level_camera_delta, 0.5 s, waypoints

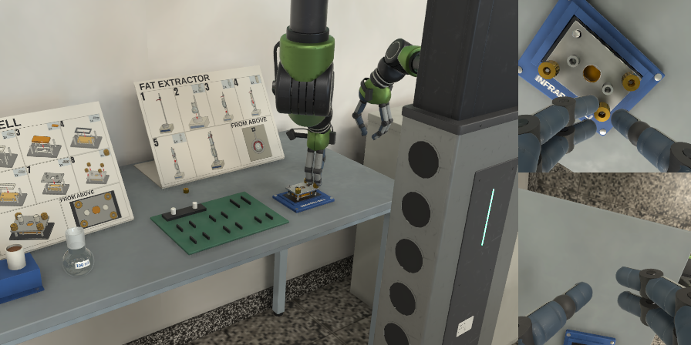R 328 539 1529, 0 100 0, 80 0 -59, 20, tips 0 -19 146, 12 18 146, -12 18 146. L 166 621 1387, 0 100 -1, 34 1 94, 11, tips 0 14 146, 12 -14 146, -12 -14 147. Base. Camera 681, 1 40 92, 100 -2 0

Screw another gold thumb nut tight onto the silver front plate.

R500500500500500500501t500500500i500501500m500501500 L501505501501497500490t500493499i500507500m500505500 B500500500
